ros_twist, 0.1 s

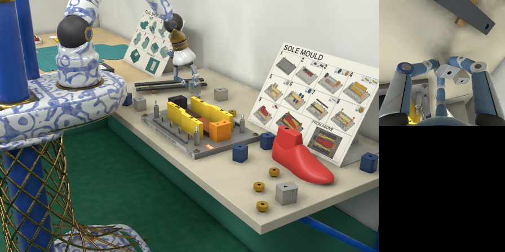R 526 42 882, 24 -11 -96, 87 -41 26, 30, tips 0 -19 144, 22 11 145, -23 10 145. Base. Camera -428 -1516 1487, 47 79 -40, 85 -52 -1

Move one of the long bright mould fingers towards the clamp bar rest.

twist: {linear: {x: -0.001, y: -0.004, z: -0.007}, angular: {x: 0.00, y: 0.00, z: 0.00}}
gripper: {position: 0.015}
thumb: {thumb_x: 0.000, thumb_y: -0.010, thumb_z: 0.001}
index: {index_x: 0.010, index_y: 0.010, index_z: 0.000}
middle: {middle_x: 0.000, middle_y: 0.000, middle_z: 0.000}
cmd_vel: {linear: {x: 0.000, y: 0.000}, angular: {z: 0.00}}
